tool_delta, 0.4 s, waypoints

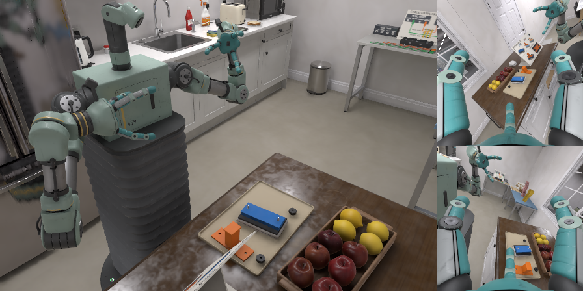R -208 392 791, 75 7 66, 65 12 -75, 142, tips 0 -82 147, 71 41 147, -71 41 147. L 37 374 1216, 0 7 -100, -100 -3 0, 142, tips 0 82 147, 71 -41 147, -71 -41 147. Base. Camera 798, 0 55 84, 100 1 0

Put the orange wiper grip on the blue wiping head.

R501499501500500500500 L500500498500500500500 B550562533
